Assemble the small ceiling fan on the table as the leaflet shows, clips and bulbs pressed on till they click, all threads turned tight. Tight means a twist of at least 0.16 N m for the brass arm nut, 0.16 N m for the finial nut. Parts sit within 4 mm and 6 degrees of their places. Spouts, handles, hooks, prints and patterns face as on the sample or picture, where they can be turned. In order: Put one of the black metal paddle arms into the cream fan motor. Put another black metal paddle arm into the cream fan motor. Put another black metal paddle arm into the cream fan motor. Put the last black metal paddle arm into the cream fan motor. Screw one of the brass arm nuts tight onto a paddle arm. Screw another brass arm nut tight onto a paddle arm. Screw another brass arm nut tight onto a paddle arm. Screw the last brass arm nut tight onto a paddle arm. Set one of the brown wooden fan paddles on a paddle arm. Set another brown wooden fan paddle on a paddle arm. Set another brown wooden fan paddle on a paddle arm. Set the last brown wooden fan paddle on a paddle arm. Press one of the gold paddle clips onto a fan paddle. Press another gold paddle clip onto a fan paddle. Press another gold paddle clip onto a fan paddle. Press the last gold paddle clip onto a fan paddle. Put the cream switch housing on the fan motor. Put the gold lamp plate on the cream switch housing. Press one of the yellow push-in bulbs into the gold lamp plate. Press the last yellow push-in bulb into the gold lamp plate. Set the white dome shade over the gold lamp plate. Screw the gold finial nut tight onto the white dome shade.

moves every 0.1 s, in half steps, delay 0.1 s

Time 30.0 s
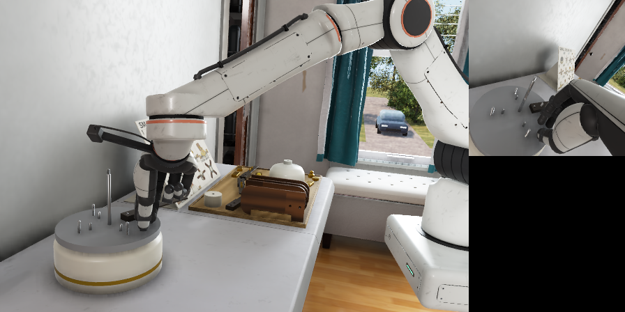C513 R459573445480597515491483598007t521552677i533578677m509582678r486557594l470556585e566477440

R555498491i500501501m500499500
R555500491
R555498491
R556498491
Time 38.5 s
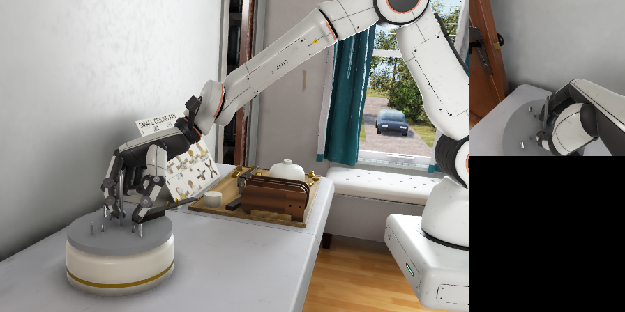C513 R449572449489587451402498519020t521546676i534587677m509587677r486557594l470556585e576464469

R518498497i499496500
R533498496
R545500493i499495499
R552500490
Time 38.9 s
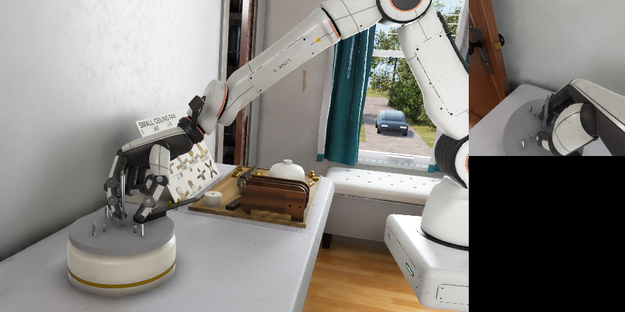C513 R452572448489587451402498520022t521546676i534589679m509589679r486557594l470556585e578463469

R552500490m500495498
R552500490i499497499
R550500491
R550500491i499498499m500496499
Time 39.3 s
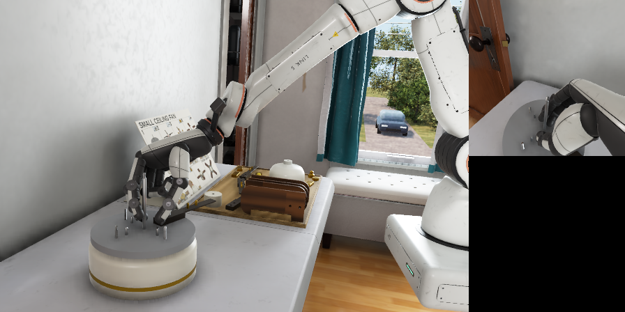C513 R462572446488587451402498520019t521546676i533585678m509586678r486557594l470556585e586459468

R551500493m500497499
R553500492i500499499
R553500492
R550500491
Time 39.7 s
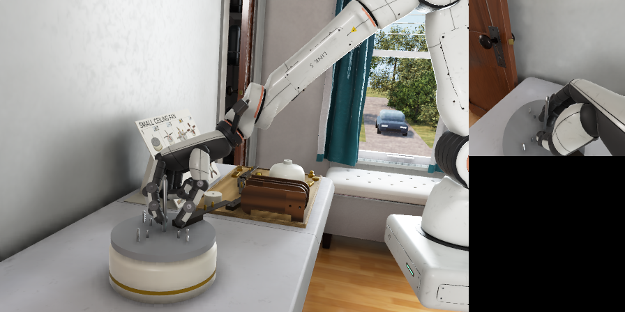C513 R472572444488587451402498520019t521546676i533586678m509587678r486557594l470556585e594456467

R550500491i500499500
R548500492
R542500492i500499500
R532500494i500499500m500497498
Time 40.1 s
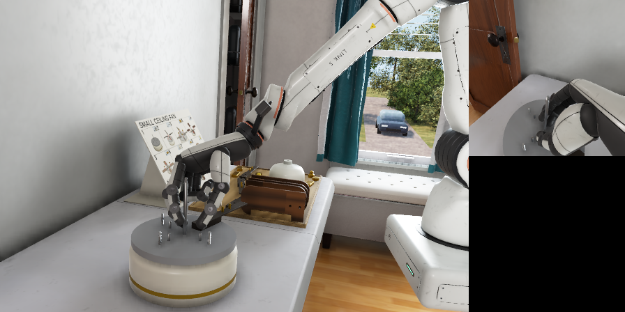C513 R483572442488587451402498520019t521546676i534586678m509587678r486557594l470556585e602453466

R518500497
R508500499i499500500
hold
Rm500496499
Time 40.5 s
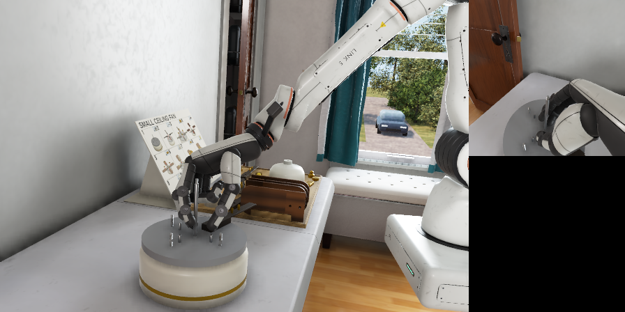C513 R487572441489587451402498519020t521546676i534586678m509588678r486557594l470556585e605452466

Rt500497500i500503500m500499499
R501500502i500504500
R497500503i501504500m500500499
R493498503
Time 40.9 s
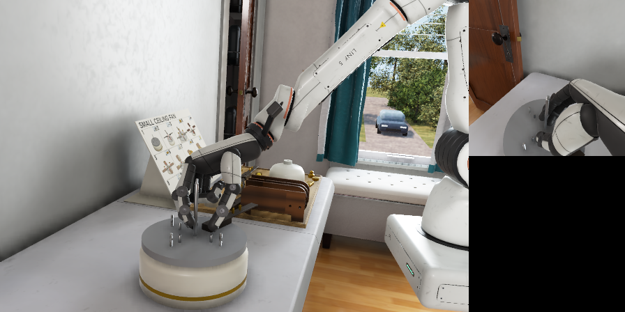C513 R487572441489587451402499519023t521544676i533589678m509588677r486557594l470556585e605452466

R491498504i501500500m500502500
R493498503i500499500m500502501
R493498503
Rm500501501
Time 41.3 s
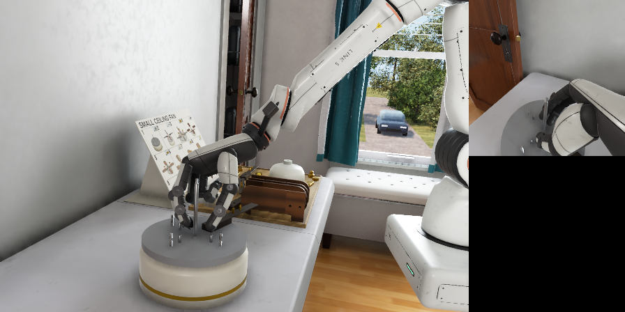C513 R485573442490587451402499519025t521543676i534591678m509589677r486557594l470556585e603453466

R501494502
R503478501
R503458501
R501428502
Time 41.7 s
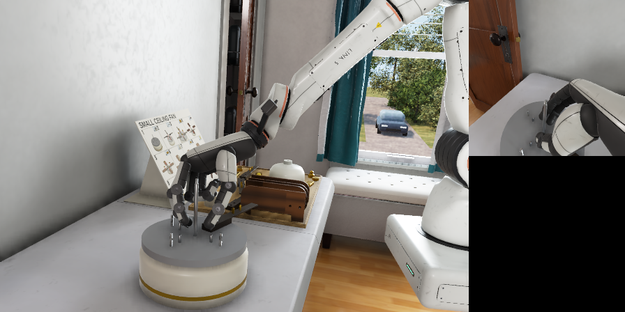C513 R484571442489586451402499519026t521543676i534590678m509590678r486557594l470556585e604453466

R503408501
R503400501
R502404499
R500424500
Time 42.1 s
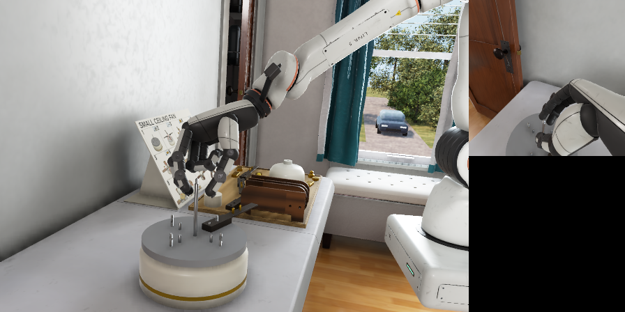C513 R485553442489587451402498520026t521543676i534590678m509590678r486557594l470556585e615451465

R500452500
R500476500
hold
hold
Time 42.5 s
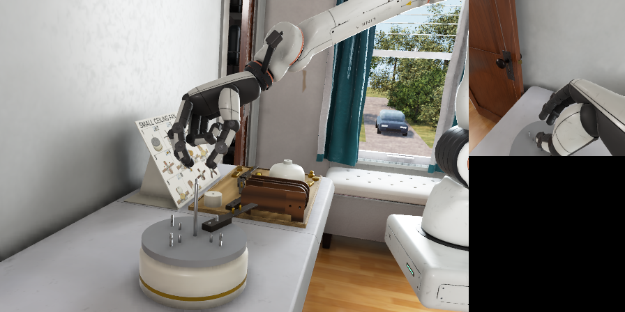C513 R485541442489587451402499520026t521543676i534590678m509590678r486557594l470556585e620450465

hold
hold
R504490516502500499500t500498500i500502500m500502500
R508482536504500500500t500496500i500503500m500503500
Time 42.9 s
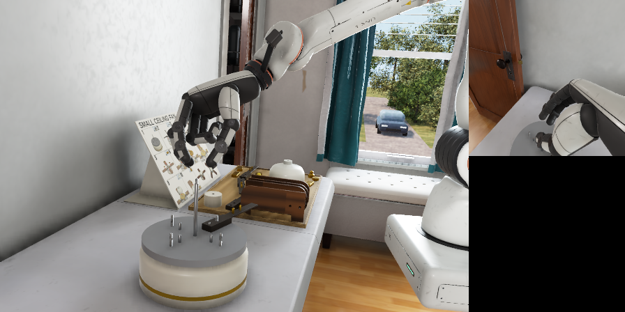C513 R485541442489587451402499519026t521543676i534590678m509590678r486557594l470556585e620450465

R511482571509498501500
R516488601513496499500
R518494622514496499500
R520498627515496500500
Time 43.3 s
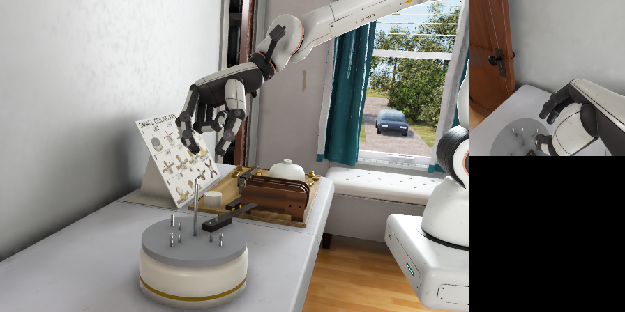C513 R487538460490590457402497518032t521539676i534593678m509593678r486557594l470556585e622450465

R521504629515496500500
R520506627516496498500
R520510627516496496500
R520512627516494498500
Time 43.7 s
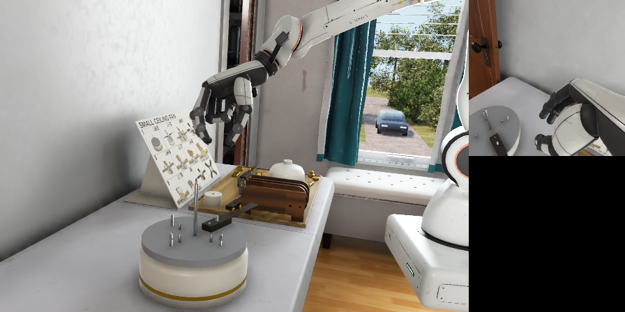C513 R492539488491594467401496514033t521539676i534593678m509593678r486557594l470556585e620450466

R520516627514494499500
R519516626514496497500
R519520624514496497500
R519522624514496499500
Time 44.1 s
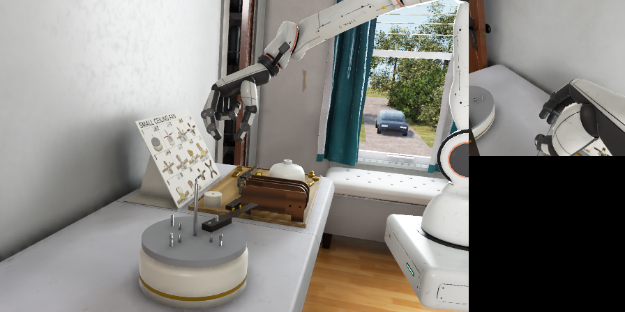C513 R497543516494597476401496510033t521539676i534593678m509593678r486557594l470556585e613451472

R519524624514496497500
R518526622514496497500
R518530622512496497500
R519534619513494499500
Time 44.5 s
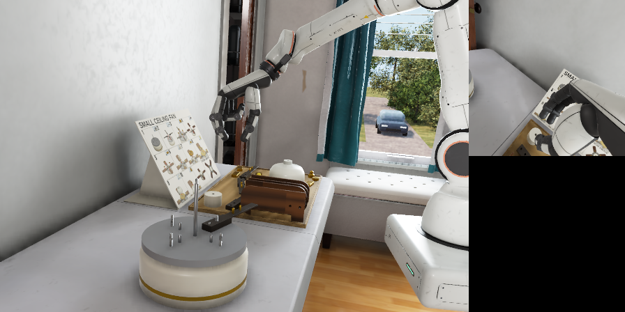C513 R501549543497599485400497506033t521539676i534593678m509593678r486557594l470556585e605454484

R520538621513496499500
R520542615512496497500
R518550616512496497500
R517558609511496500500
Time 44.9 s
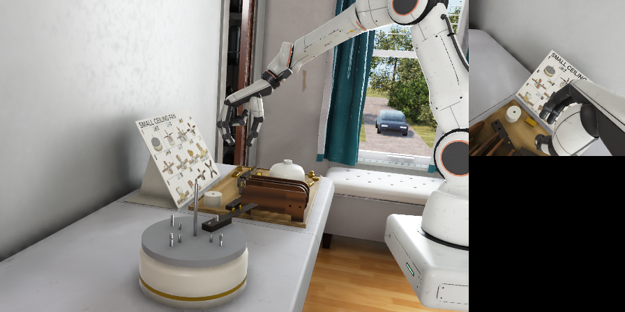C513 R505558570499600492400499502033t521539676i534593678m509593678r486557594l470556585e598461499

R517568603511496500500
R514578591509496501500
R509582567509498501500
R506578543
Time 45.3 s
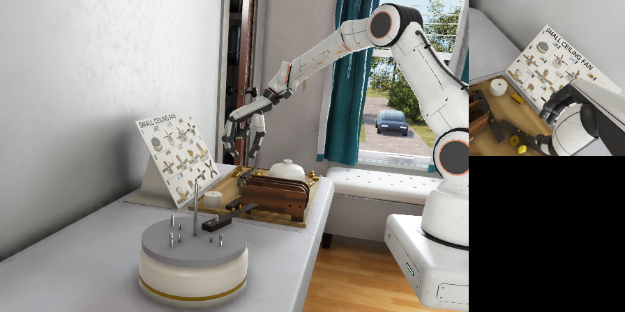C513 R509574592500600497400500498033t521539676i534593678m509593678r486557594l470556585e593473515

R504556520504500500500
R502536506
R499514498
hold
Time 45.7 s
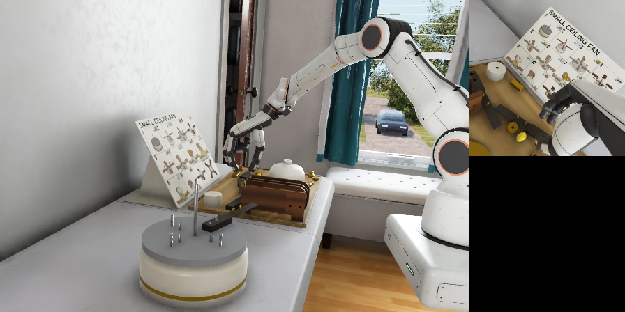C513 R510585597500600499400500498033t521539676i534593678m509593678r486557594l470556585e591480521

hold
R501498497
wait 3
R500498496
hold
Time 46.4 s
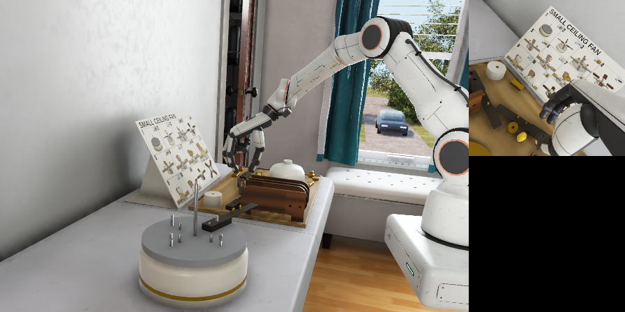C513 R509585597500600500400499498033t521539676i534593678m509593678r486557594l470556585e591480521

hold
hold
R497514499502500499500
R494532500
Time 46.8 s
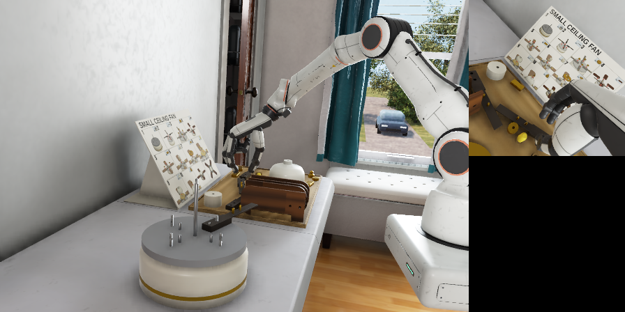C513 R509585596500600500400500498033t521539676i534593678m509593678r486557594l470556585e591479521

R494546500
R498546501
R501536497
R501524497
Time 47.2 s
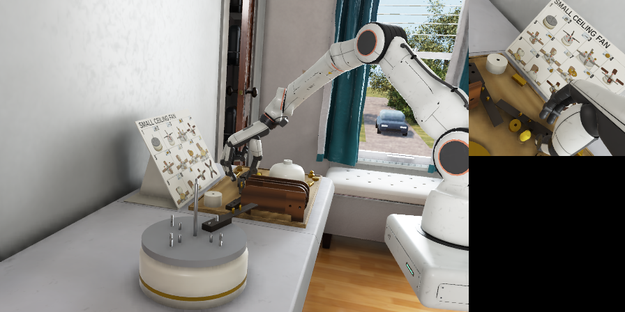C513 R508594597500600500400500498033t521539676i534593678m509593678r486557594l470556585e589483524

hold
R501502497
hold
Rt500501500
Rt500503500i500497500m500497500
Rt500505500i500495500m500495500
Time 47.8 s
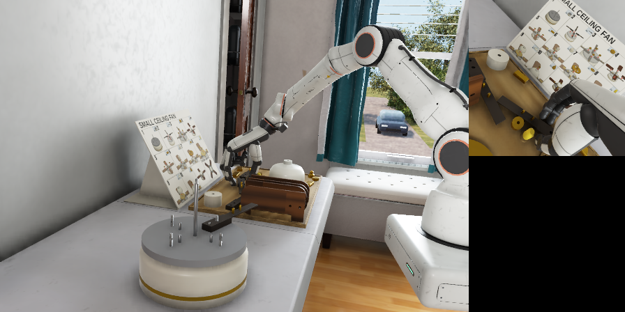C513 R508597597500600500400500498033t521539676i534593678m509593678r486557594l470556585e588484524

Rm500495500
R501502497t500505500i500495500m500495500
Rt500506500i500496500m500496500
Rt500506500
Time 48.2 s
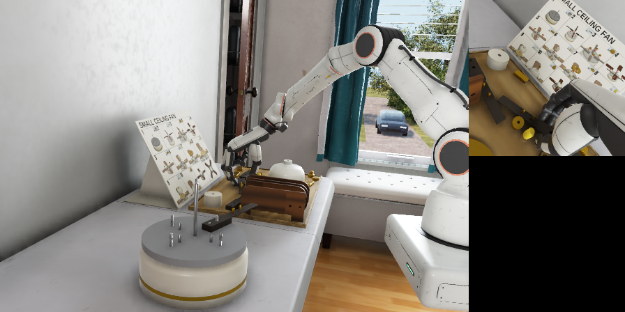C513 R508597597500600501400500498026t521541677i534588678m509588678r486557594l470556585e588484524

Rt500503499i500499500m500499500
Rt501508498i499497499m499498499r500500498l500500499
Rt501514496i499495498m499495498r500500496l500500496
Rt502518495i499493498m499493497r500500496l501500496
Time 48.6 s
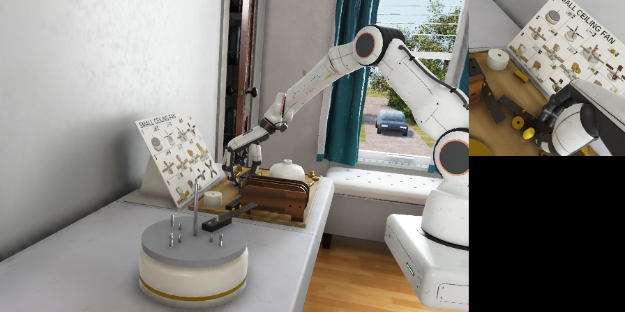C513 R508597597500600501400501498023t521541677i534585678m509585678r486557593l470556584e588484524

Rr500500496l501501496
Ri499493498r500500496l501501496
R499500498t501517496r500500496
R499492498r500501496l500501497
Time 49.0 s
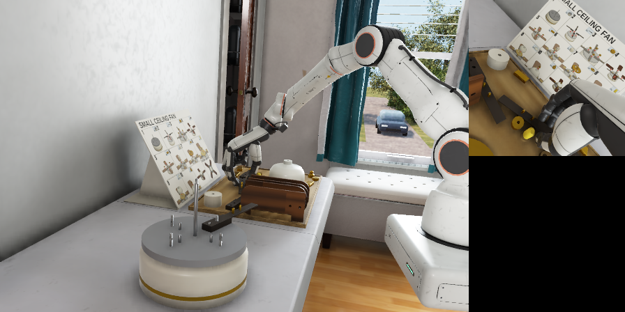C513 R508597597500600501400500498020t521543677i534585678m508584677r486557587l470557579e588484524

R501478497r500501496l500501497
R501458497
R501444497t502515496m500493497r500501496l500501497
R502448499
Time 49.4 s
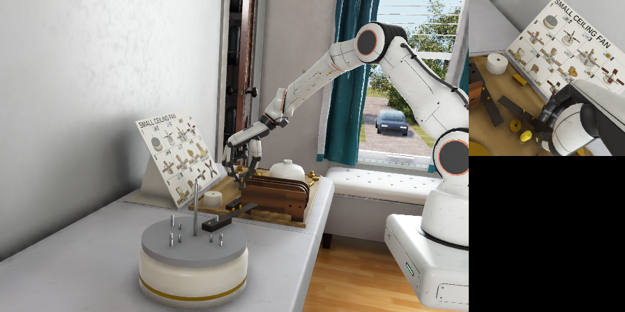C513 R508592597500600501400500498020t521544677i534585678m508584678r486558583l470558575e589483523

R501462497
R502480499r499502498l500501498
hold
hold
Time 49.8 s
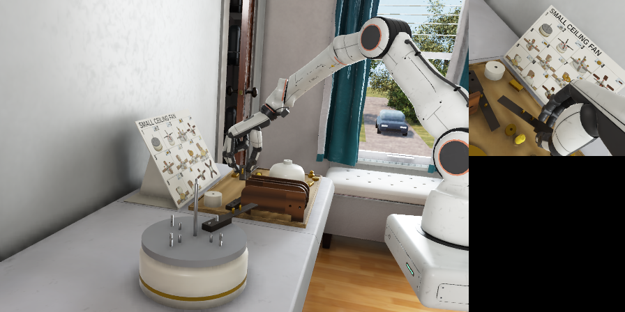C513 R508585597500600501400500498020t521544677i534585678m509584677r486559580l469559573e590480521

R502478493
R500456483500498500500
R499430453500494500500
R498420423500488500500
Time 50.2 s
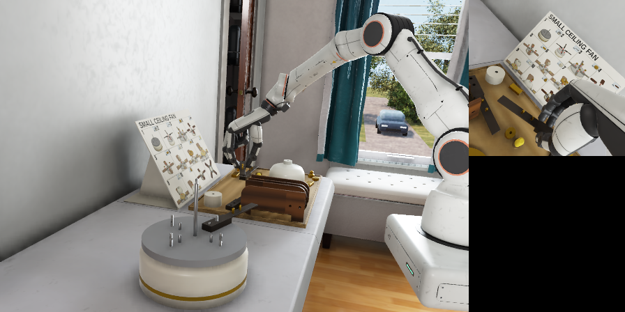C513 R508579594500600500400500497020t521544677i534585678m509584677r486560580l469559572e591478519

R497418400500484500500
R496428387499482498500
R495438379497480499500
R496444375497480499500
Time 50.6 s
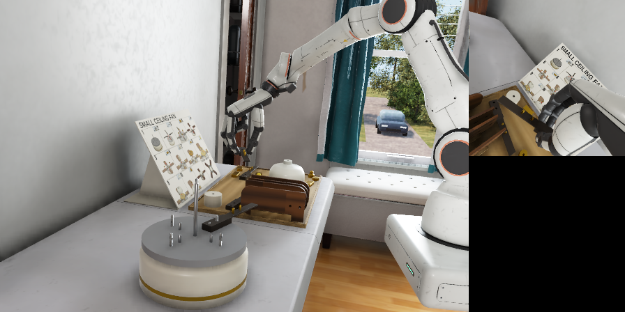C513 R507563573500600501401500486020t521544677i534585678m509584677r486560580l469559572e596465505

R496448370497480499500
R495454369497478499500
R496460370496478500500
R496464370496480500500
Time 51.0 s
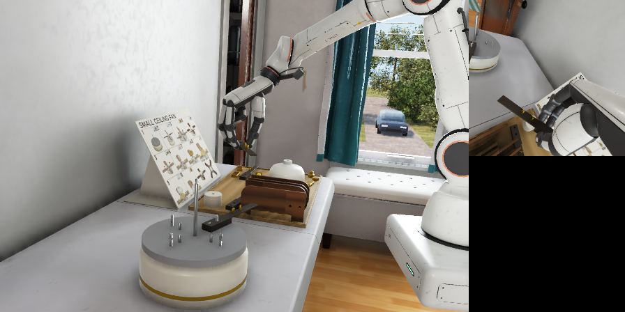C513 R505553545499600502404500471020t521544677i534585678m509584677r486560580l469559572e602457489

R495466367496478500500
R496470364497478499500
R495474367497478499500
R495478367496478500500
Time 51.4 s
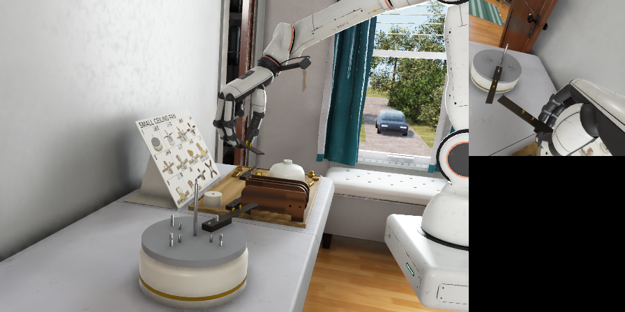C513 R504546517499600501410500456020t521544677i534585678m509584677r486560580l469559572e609452477

R496482364496478500500
R496486364496478500500
R496490364496480500500
R495494362496478501500
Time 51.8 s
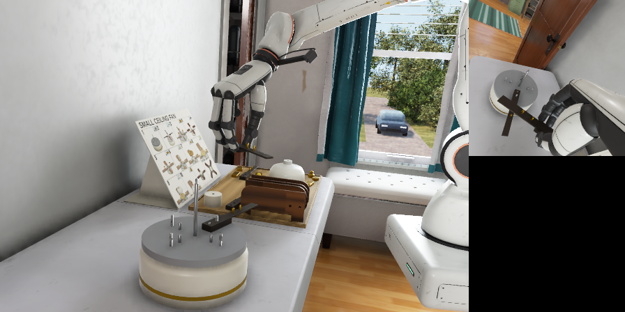C513 R502543488500600500418500443020t521544677i534585678m509584677r486560580l469559572e615451469

R495500362498478501500
R495508367497478499500
R497518366496478500500
R497528368496480501500
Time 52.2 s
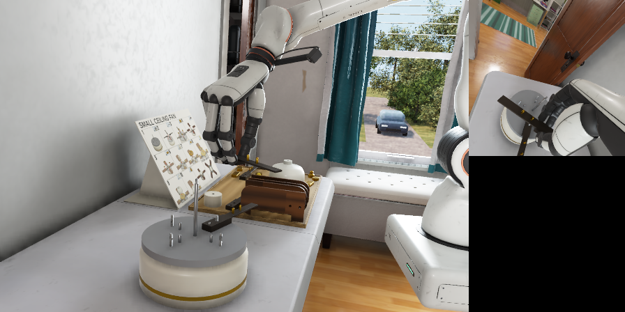C513 R501544459501600500429501430020t521544677i534585678m509584677r486560580l469559572e618450466

R498544374496482501500
R496560387496482501500
R496576413496486501500
R500580444496492501500
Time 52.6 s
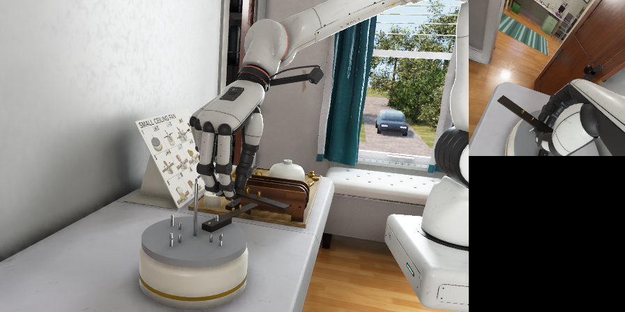C513 R500555433501600500439501421020t521544677i534585678m509584677r486560580l469559572e612451464

R500562474496496501500
R501542491
R502518499
R503506501
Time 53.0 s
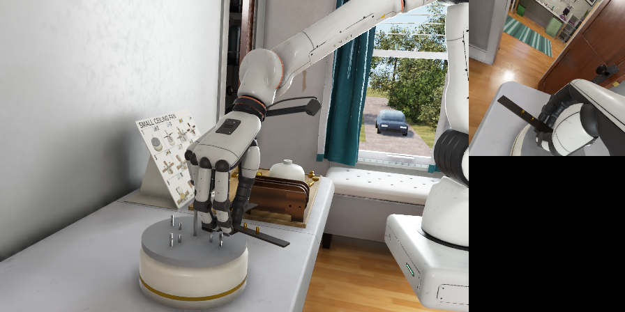C513 R499567428501600499441500419020t521544677i534585678m509584677r486560580l469559572e604453463

hold
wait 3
R501498502
R501498504
hold
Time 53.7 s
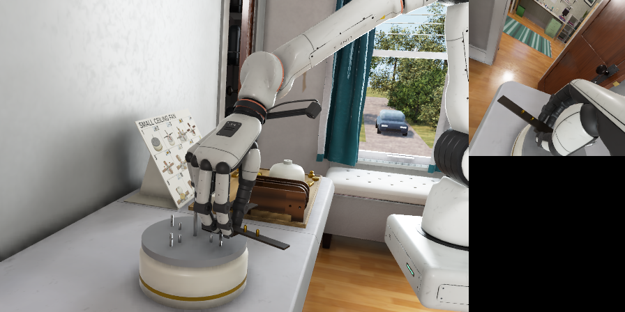C513 R499567428500600499441499419020t521544677i534585678m509584677r486560580l469559572e604453463

hold
hold
R503504501498498501500
R504512500496498501500
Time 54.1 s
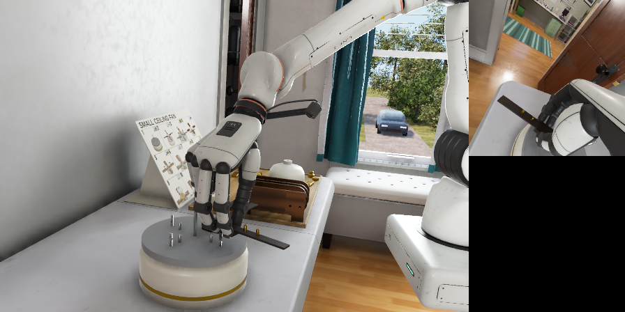C513 R499568428500600498441499419020t521544677i534585678m509584677r486560580l469559572e604453463

R503516501
R503516501498500501500
hold
R503502501
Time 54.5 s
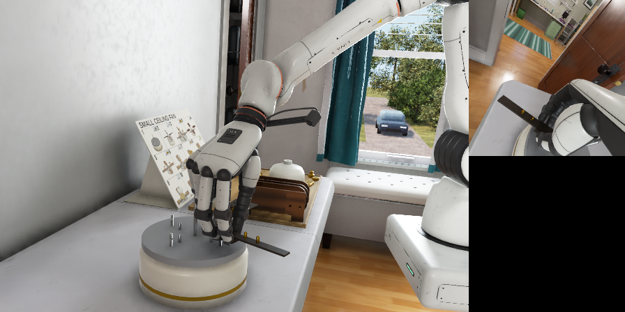C513 R500571428500600497442497419020t521544677i534585678m509584677r486560580l469559572e602453463

hold
hold
R501506502
R501516502
R503518501
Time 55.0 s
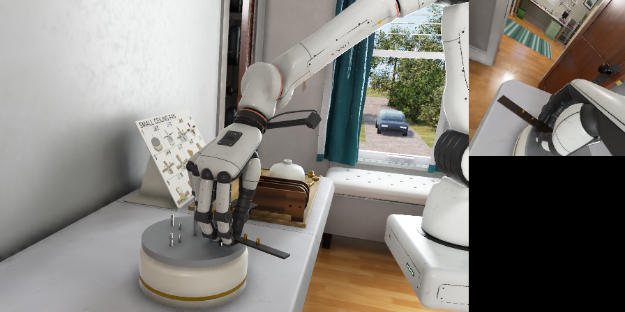C513 R500572428500600497442497419020t521544677i534585678m509584677r486560580l469559572e602453463

R503514501
hold
hold
R500498500
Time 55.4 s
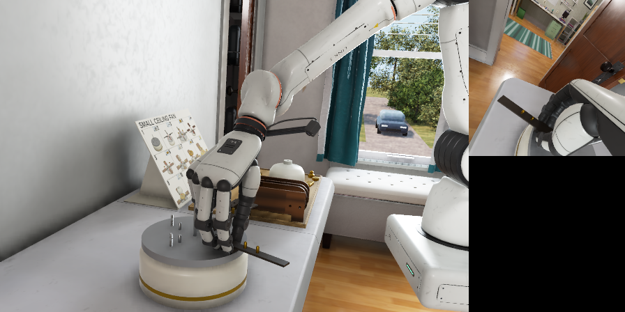C513 R500575428500600497442497419020t521544677i534585678m509584677r486560580l469559572e600454463

hold
Rt501511497i499494498m500495498r500501500
Rt500504499i500498499m500498499
Rt500499500i500501500m500501500r500499500
Rt500499500r500499500
Rt500498500i500502500m500502500
Rt500498500i500503500m500502500
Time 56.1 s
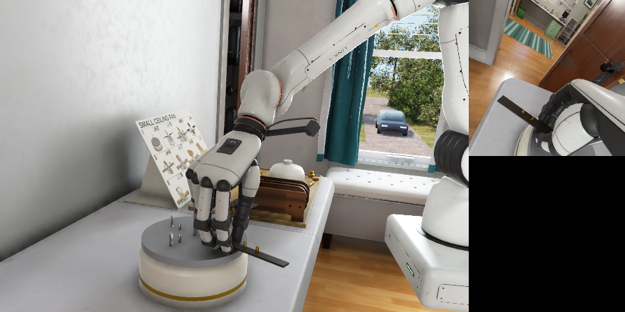C513 R499575428500600497442497419023t521542677i534586678m509586678r486559580l469559572e599454463

Rt500495500i500506500m500507500r500500502l500499502
Rt500496500r500497504l501496504
Rt500498500i500504500r500498508l500499506
Rr500499506l502497506
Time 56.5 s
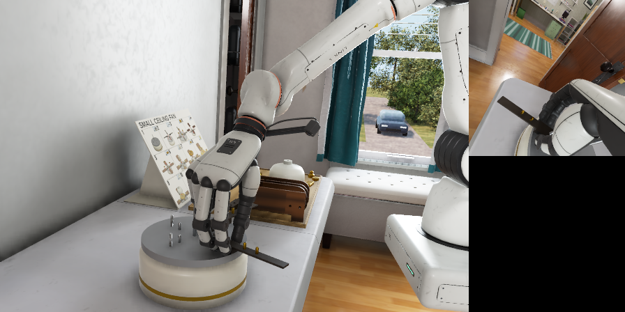C513 R499575428500600497442497419032t521538677i534592678m509591678r486559582l469558574e599454463

Rr500500504l501499508
Rt501501500r500500503
Rr500500503
Rr500500503l500500502
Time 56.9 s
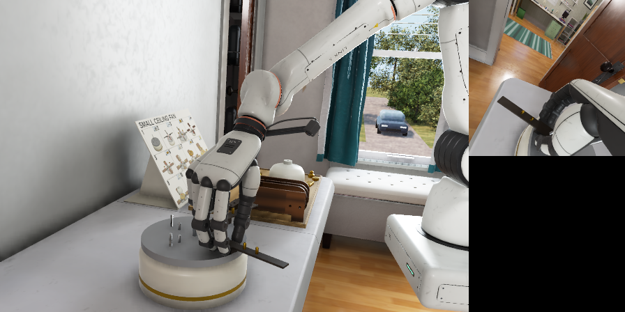C513 R499575428500600497442497419034t521538677i534593678m509593678r486557589l470555583e599454463

Rr500500503
Rr500500503
R503496501
R503480501
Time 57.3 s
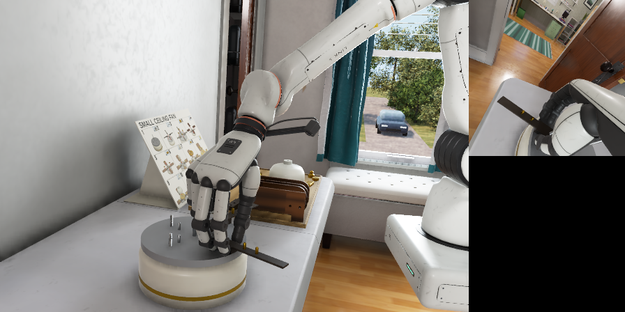C513 R499575428500600497442497419033t521539677i534593678m509593678r486557593l469555584e599454463

R501460502t500501500
R501430508
R501404519500502500500
R504398548500510500500
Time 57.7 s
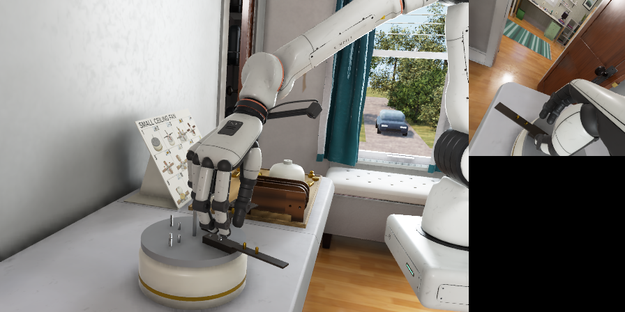C513 R499564429499600497442497419032t522539677i534593678m509593678r486557593l469555584e604452464

R505408578502516499500
R507428605501520497500
R508448617501524497500
R507466626501526497500
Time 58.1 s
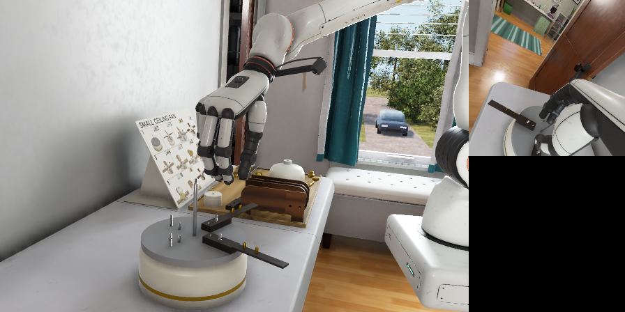C513 R501546447499600497432497427032t522540677i534593678m509593678r486557593l469555585e616451465

R506476629503526497500
R506488631504526499500
R508494634504526499500
R509500632503526497500
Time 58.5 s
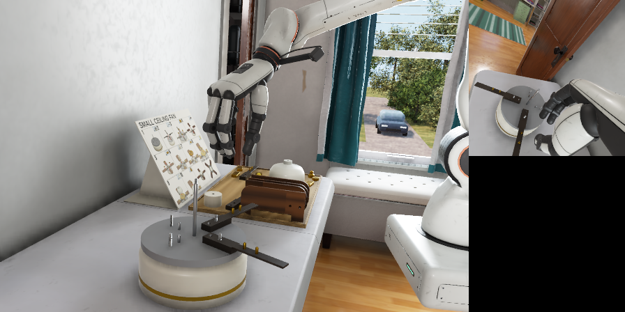C513 R502542474498600497419497442032t522540677i534593678m509593678r486557593l469555585e620450466

R507504633503528497500
R507508633504528499500
R506512631504526499500
R506516631504526499500
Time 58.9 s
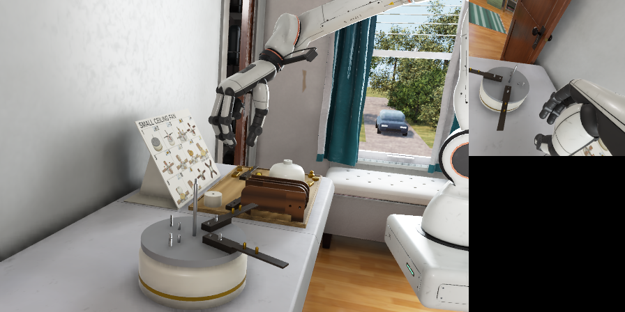C513 R504543502499600497409498459032t522540677i534593678m509593678r486557593l469555585e617451469

R508520634504528499500
R509522632504528499500
R508524630504526500500
R508528630504526500500
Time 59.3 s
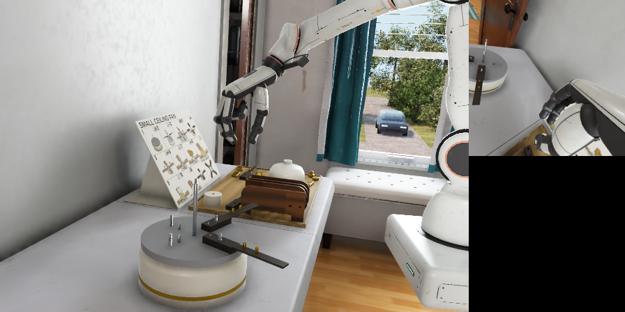C513 R506547531500600498402499478032t522540677i534593678m509593678r486557593l469555585e610452477

R508530628504526499500
R508534628504528499500
R507536626504526500500
R507540626504526500500
